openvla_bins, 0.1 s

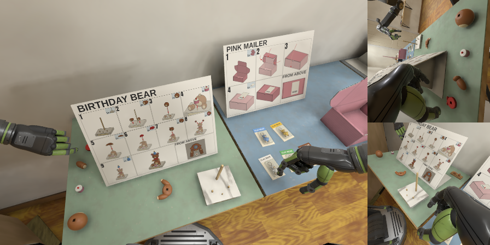R 293 156 477, -32 78 54, -70 -58 42, 32, tips 15 15 124, 15 79 125, 6 44 75, -10 40 66, -21 39 60. L -390 78 585, 21 13 97, -93 -29 24, 36, tips 15 -11 124, 15 -82 125, 6 -43 74, -10 -40 66, -21 -39 60. Base. Head 0 53. Camera 628, 0 -60 -80

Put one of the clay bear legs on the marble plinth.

128 128 128 128 128 128 84 128 128 128 128 128 128 128 128 128 128 128 128 128 128 128 128 142 132 126 129 131 97 128 128 128 128 128 128 128 128 128 128 128 128 128 128 128 128 128 128 128 128
